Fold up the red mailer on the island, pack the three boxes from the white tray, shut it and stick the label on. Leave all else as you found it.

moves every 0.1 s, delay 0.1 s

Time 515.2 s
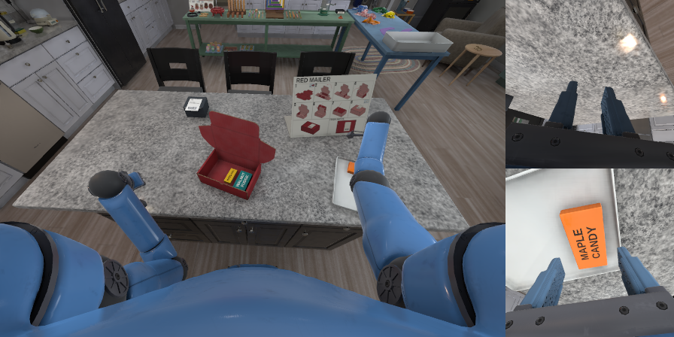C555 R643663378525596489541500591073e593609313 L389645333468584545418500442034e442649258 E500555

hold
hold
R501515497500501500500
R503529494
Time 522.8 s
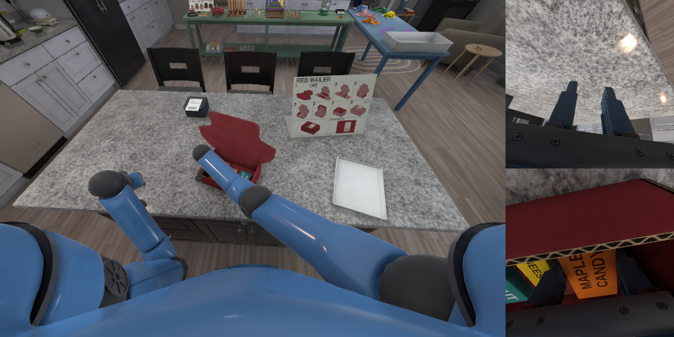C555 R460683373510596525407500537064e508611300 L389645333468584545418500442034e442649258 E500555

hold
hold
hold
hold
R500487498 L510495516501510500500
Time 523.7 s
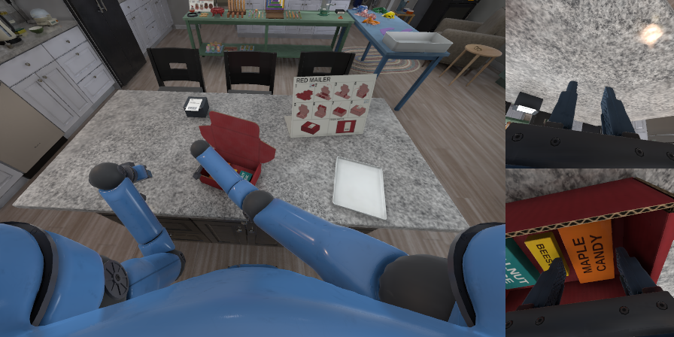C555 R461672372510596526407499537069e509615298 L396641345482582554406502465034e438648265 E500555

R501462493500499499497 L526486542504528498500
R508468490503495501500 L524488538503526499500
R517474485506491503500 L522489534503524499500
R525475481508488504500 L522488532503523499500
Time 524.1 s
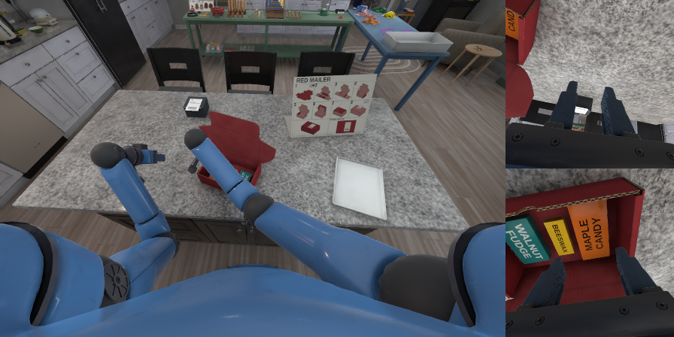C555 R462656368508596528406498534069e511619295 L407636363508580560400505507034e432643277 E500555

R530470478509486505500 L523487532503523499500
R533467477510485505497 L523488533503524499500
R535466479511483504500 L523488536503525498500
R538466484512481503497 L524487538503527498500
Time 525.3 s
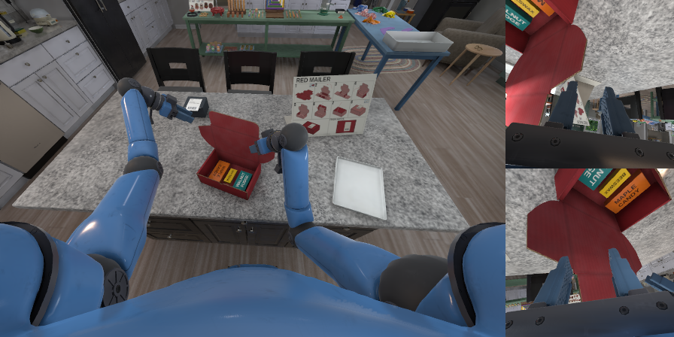C555 R513621365459575552416492446051e550640288 L436620410567571522468502595034e423594324 E500555

R548482524511477498500 L502498503501502501500
R548488532508478497497
R545495539504480497500
R540502545500482498497
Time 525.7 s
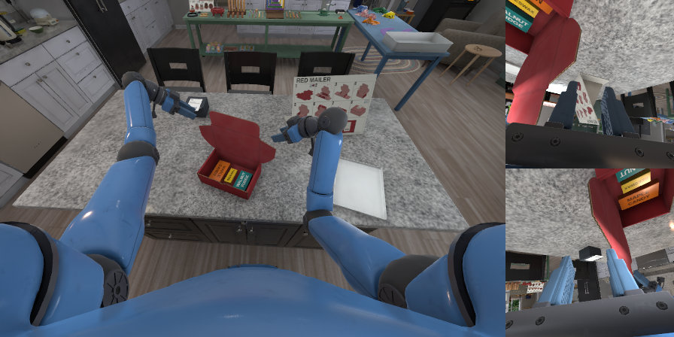C555 R534615378445570546439503421045e564632301 L438619412568571519472500596034e423592326 E500555

R534506547499485498500
R529507544498487499497
R525506539498489500500
R523504534498490500497
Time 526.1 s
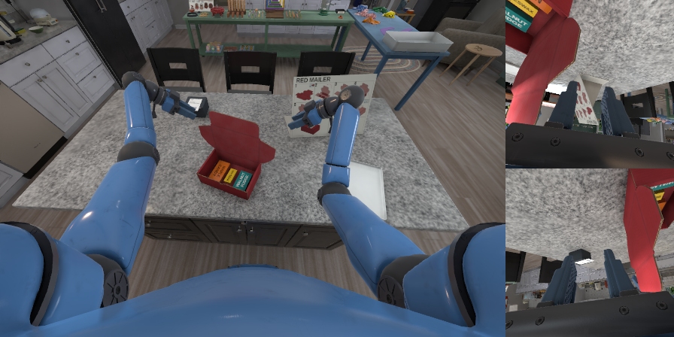C555 R547617395437571532457502410039e572620312 L438619411568571519472500596034e423592325 E500555

R521504530499491500500
R518504527499492500500 L500499499
R513504520500495500500
R505502509500498500500
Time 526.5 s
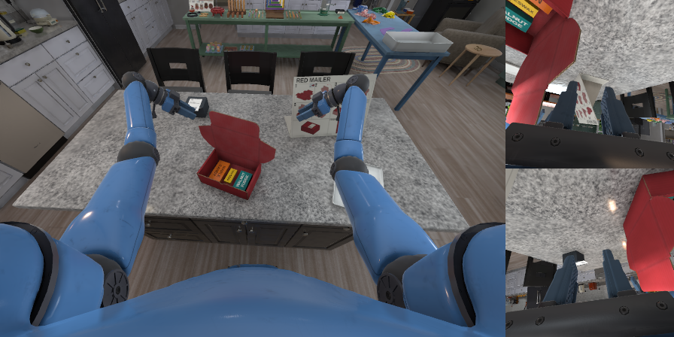C555 R557619409432571520471499404036e578601324 L438619412568571519472500596034e423592326 E500555

R499501502
hold
hold
hold
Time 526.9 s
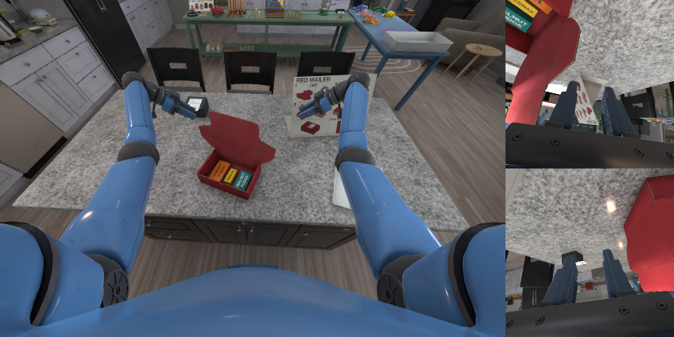C555 R559619412432571519473499404036e580597325 L438619412568571519472500596034e423592326 E500555

hold
R500500499 L500500499
hold
hold
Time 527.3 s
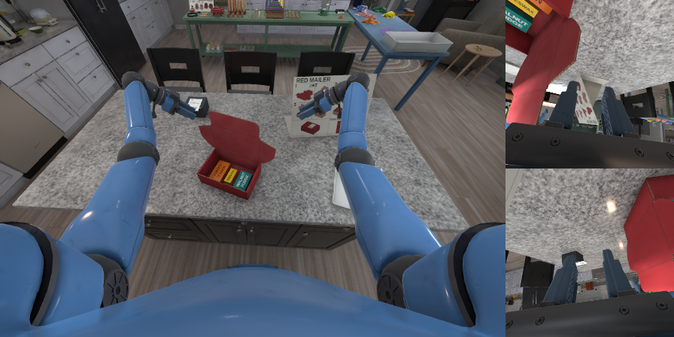C555 R558619411432571519473499404036e579597325 L438619411568571519472500596034e423592325 E500555

hold
B499502499
B498506496
B495513491
B493521485
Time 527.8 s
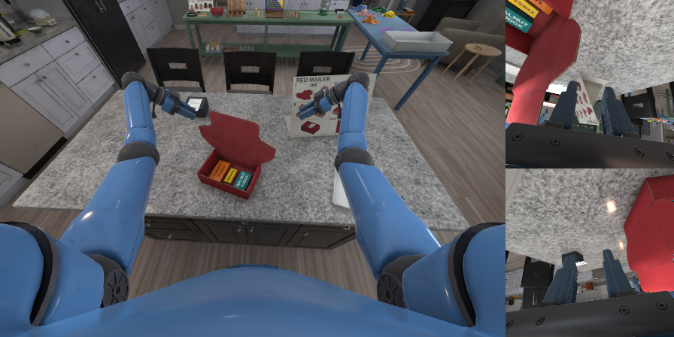C555 R558619411432571519473499404036e579597325 L437619411568571519472500596034e423592325 E500555

B490528481
B488534477
B486539474
B485544470
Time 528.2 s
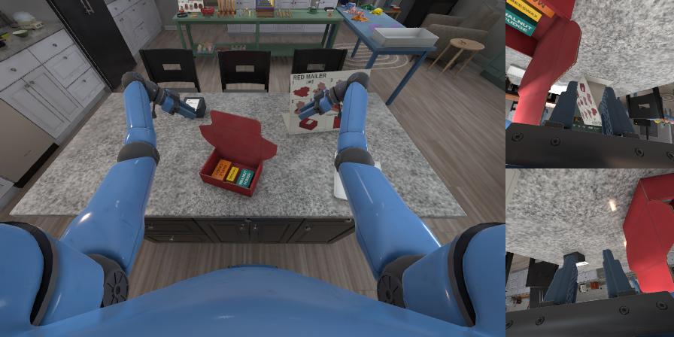C555 R558619411432571519473499404036e579597325 L437619411568571519472500596034e423592325 E500555

B484547468
B484549466
B484551465
B483551465
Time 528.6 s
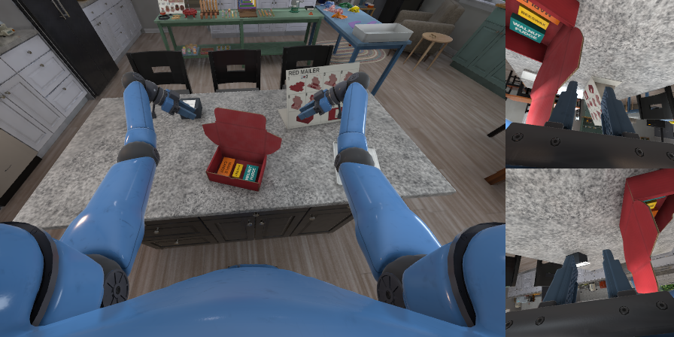C555 R558619412432571519473499404036e579597326 L437619411568571519472500596034e423592326 E500555

L499500500 B483551465
B484549466
B484547468
B485544470
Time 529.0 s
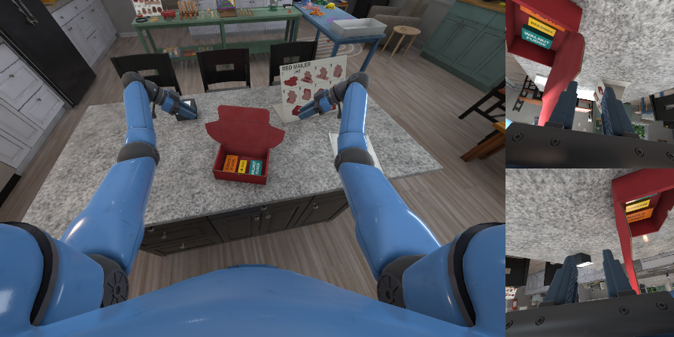C555 R559619412432571519473499404036e580597326 L438619411568571519472500596034e424592326 E500555

B487539473
B489534476
B490528481
B492522485
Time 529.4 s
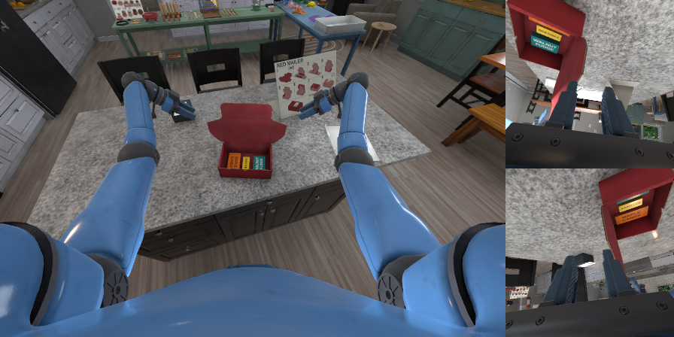C555 R559619412432571519473499404036e580597326 L438619411568571519472500596034e424592326 E500555

B494514490
R502500500 B497507494
R502500500500500500500
R503501501
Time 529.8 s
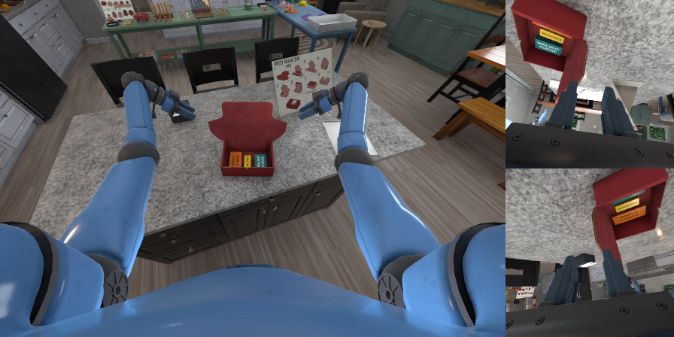C555 R559619412432571519473499404036e580597326 L438619411568571519472500596034e424592326 E500555

hold
hold
hold
hold
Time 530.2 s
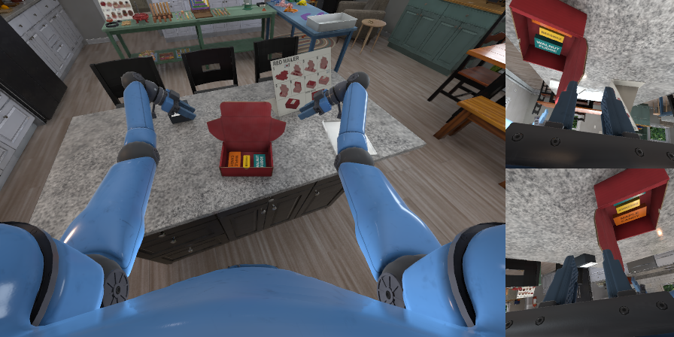C555 R558620411432571519473499404036e579597325 L437619411568571519472500596034e423592325 E500555

hold
R500499499
hold
hold
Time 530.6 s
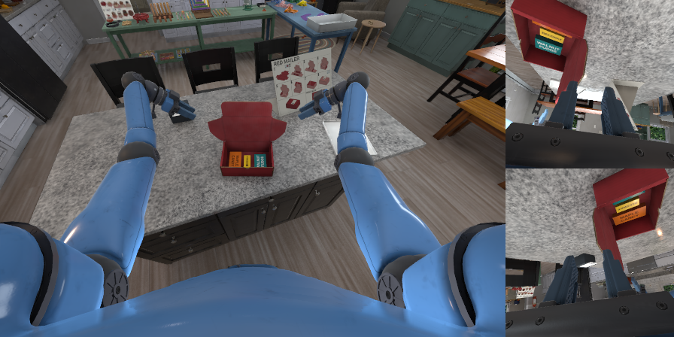C555 R559619412432571519473499404036e580597326 L438619411568571519472500596034e424592326 E500555

R492509501500498500500 L509508501500502500500
R483517501500496500500 L516516501500504500500
R479520500500496500500 L519520502500505500500
R481519501501497500500 L517518502500505500500
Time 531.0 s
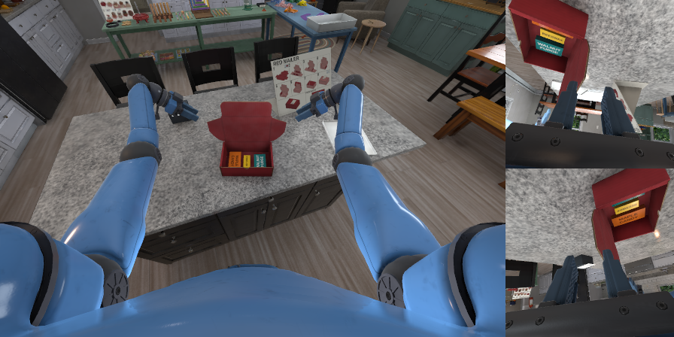C555 R555623412431571517476499403036e577598326 L441623412568571517475501597034e425592326 E500555

R488512500501498500500 L510511501
hold
L500499499
hold
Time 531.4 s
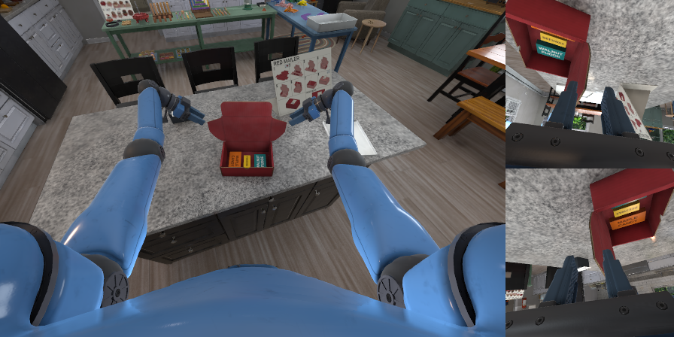C555 R549628412431571515479500402036e575599325 L446628412569571514480501598034e427591327 E500555

L500499499
hold
hold
hold
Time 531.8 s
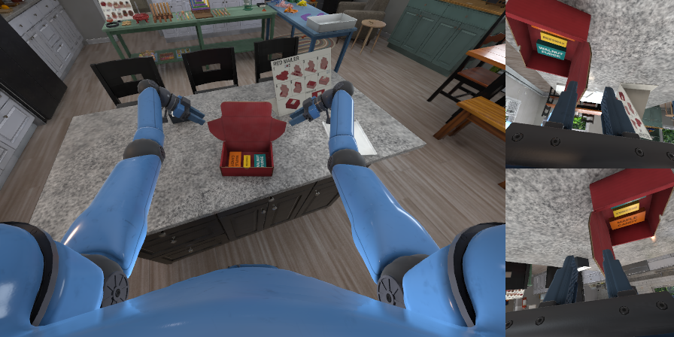C555 R550628412431571515479500402036e575599326 L446628412569571514479500598034e427591327 E500555

hold
L500499500
hold
hold
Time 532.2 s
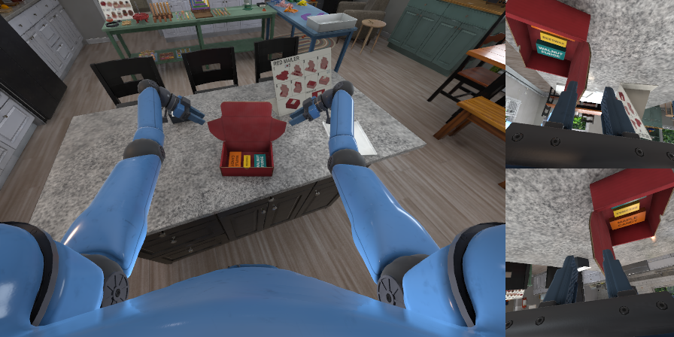C555 R550628412431571515479500402036e575599325 L446628412569571514479501598034e427590327 E500555

R492507500500499500500 L507508499500501500500
R484515500500498500500 L514515499500502500500
R480518499499498500500 L517518500500502500500
R482516499500498500500 L516516500500502500500
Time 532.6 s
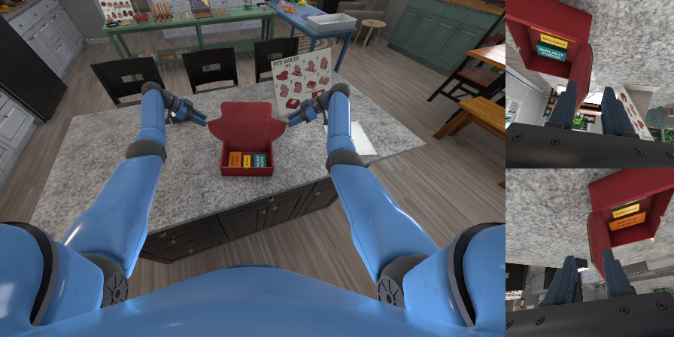C555 R545632412431571514481500402036e572600326 L450632412569571513481500598034e430592328 E500555

R489510499 L510510499
hold
hold
R501499499500500500464 L500499499500500500466
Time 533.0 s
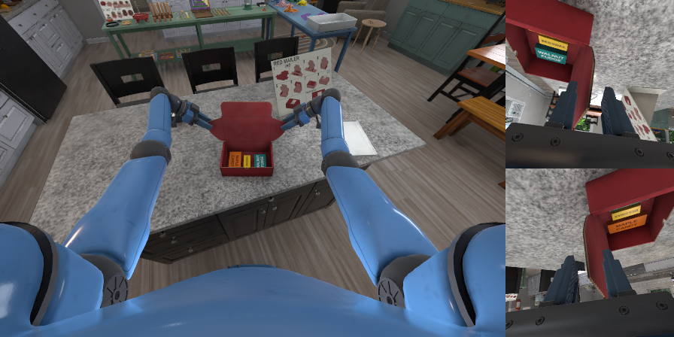C555 R541636412430571513482500402036e570601325 L453636412569571512483501599034e431592327 E500555

L500500499
R500499500
hold
hold
